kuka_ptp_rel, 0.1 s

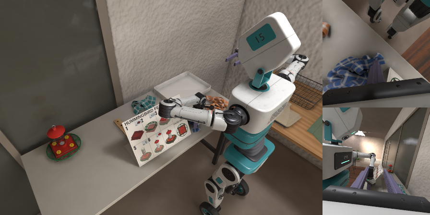R joints 111 89 -108 112 0 66 93, 361 -192 401, 0 100 0, 100 0 0, 55. L joints 92 37 -113 126 -102 71 -41, 328 131 28, 0 0 -100, -75 66 0, 0. Torso joints 400. Base. Camera -254 923 1120, 55 -46 -69, -64 -77 0

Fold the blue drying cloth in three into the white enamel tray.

L: PTP_REL {A1 0.37, A2 0.19, A3 0.37, A4 0.24, A5 0.56, A6 0.34, A7 -0.12}
L: GRIP(4.1)
